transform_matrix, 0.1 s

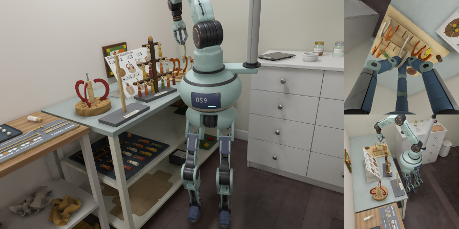R -506 -253 1032, -12 11 -99, -25 -97 -8, 1, tips 0 -11 147, 6 4 146, -5 5 147. Base. Camera 1241 202 1283, -87 -28 -40, -28 96 -7
matrix: 0.960 -0.249 -0.125 -0.506 -0.236 -0.965 0.111 -0.253 -0.148 -0.077 -0.986 1.032; gripper: 0.001; thumb: 0.000 -0.011 0.147; index: 0.006 0.004 0.146; middle: -0.005 0.005 0.147
base: 0.000 0.000 0.000

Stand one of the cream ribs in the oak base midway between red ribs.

matrix: 0.970 -0.214 -0.111 -0.466 -0.202 -0.973 0.109 -0.287 -0.132 -0.083 -0.988 1.043; gripper: 0.012; thumb: 0.000 0.006 0.136; index: -0.014 -0.008 0.131; middle: 0.017 -0.009 0.130
